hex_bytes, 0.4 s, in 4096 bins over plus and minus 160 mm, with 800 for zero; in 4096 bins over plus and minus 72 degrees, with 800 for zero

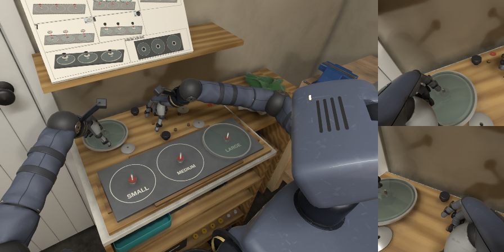R -107 598 664, -35 91 -23, -53 1 85, 49, tips 15 3 125, 15 91 126, 6 44 74, -10 41 66, -21 39 59. L -260 586 571, 36 91 22, 52 0 -85, 50, tips 15 -3 125, 15 -91 126, 6 -44 74, -10 -40 66, -21 -39 60. Base. Camera 671, 4 68 73, 100 -5 0

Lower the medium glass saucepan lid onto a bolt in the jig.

ADB9F89AC8008008007D88008008008008008008008008008008008008008008004E961777C8008008007D0800800800800800800800800800800800800800800800800800800
